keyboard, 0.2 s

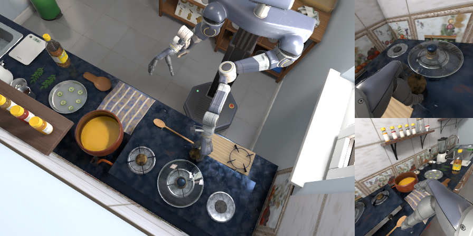R -11 1052 650, -2 64 -77, -100 -6 -3, 96, tips 15 -12 123, 21 106 124, 4 106 125, -13 107 122, -28 104 102. L 191 1232 252, -36 93 -12, -30 1 95, 40, tips 15 -9 124, 15 -84 126, 6 -45 62, -11 -43 56, -22 -42 51. Base. Camera 1386, 7 93 35, 100 -7 0

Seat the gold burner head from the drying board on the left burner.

R> a1 L> x15 B 8 1 -0.3
